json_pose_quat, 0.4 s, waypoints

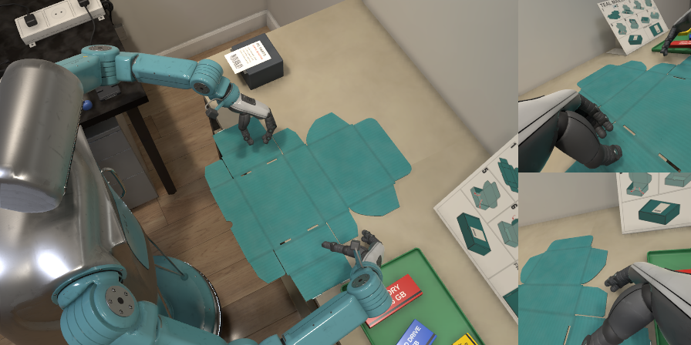R 575 -221 66, -21 78 -59, 90 -7 -43, 96, tips 15 -12 123, 21 106 124, 4 107 125. L 517 132 56, -12 -38 -92, -96 29 0, 23, tips 16 -25 124, 21 -64 126, 4 -63 126. Base. Camera 267 -524 1209, 16 44 -89, 90 -44 -6
{"right": {"position": [0.575, -0.221, 0.066], "rotation": [0.424, -0.712, -0.534, -0.167], "gripper": 0.096, "thumb": [0.015, -0.012, 0.123], "index": [0.021, 0.106, 0.124], "middle": [0.004, 0.107, 0.125]}, "left": {"position": [0.517, 0.132, 0.056], "rotation": [0.165, 0.583, -0.786, 0.120], "gripper": 0.023, "thumb": [0.016, -0.025, 0.124], "index": [0.021, -0.064, 0.126], "middle": [0.004, -0.063, 0.126]}, "base": [0.000, 0.000, 0.000]}

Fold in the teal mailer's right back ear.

{"right": {"position": [0.600, -0.217, 0.066], "rotation": [0.514, -0.707, -0.429, -0.228], "middle": [0.003, 0.107, 0.126]}, "left": {"position": [0.459, 0.076, 0.053], "rotation": [0.073, 0.528, -0.819, 0.214], "gripper": 0.008, "thumb": [0.016, -0.033, 0.124], "index": [0.021, -0.054, 0.126], "middle": [0.004, -0.054, 0.126]}}
